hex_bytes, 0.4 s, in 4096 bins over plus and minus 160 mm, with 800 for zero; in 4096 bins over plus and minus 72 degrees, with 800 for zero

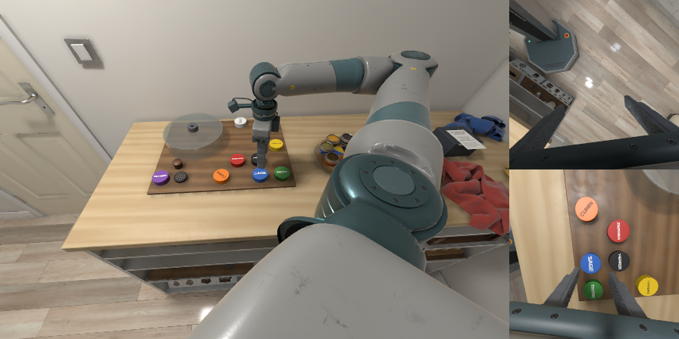R 28 473 471, 1 100 0, 16 0 99, 62. L -521 305 -197, 0 100 0, -64 0 -77, 128. Base. Head -51 49. Camera 577, 0 75 66, 100 0 0

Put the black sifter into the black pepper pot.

C986ED8748058018318337FE804802800800800000800800800800800
